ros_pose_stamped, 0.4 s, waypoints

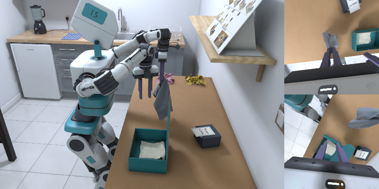R 370 -197 1082, 0 0 -100, 93 37 0, 38. L 454 -16 1118, 0 0 -100, 0 -100 0, 11. Base. Camera 458 -1298 1673, -8 88 -47, 100 10 0
right_pose: {position: {x: 0.3700, y: -0.1972, z: 1.0821}, orientation: {x: -0.559, y: -0.829, z: -0.001, w: 0.001}}
right_gripper: {position: 0.0385}
left_pose: {position: {x: 0.4542, y: -0.0159, z: 1.1178}, orientation: {x: 1.000, y: 0.001, z: -0.001, w: 0.001}}
left_gripper: {position: 0.0108}
base: {forward: 0.0000, left: 0.0000, turn_left: 0.000}

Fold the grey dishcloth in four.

right_pose: {position: {x: 0.3706, y: -0.1967, z: 1.0827}, orientation: {x: -0.559, y: -0.829, z: -0.001, w: 0.001}}
left_pose: {position: {x: 0.4542, y: -0.0159, z: 1.1178}, orientation: {x: 1.000, y: 0.001, z: 0.003, w: 0.000}}
left_gripper: {position: 0.0073}
base: {forward: -0.0001, left: 0.0000, turn_left: 0.000}
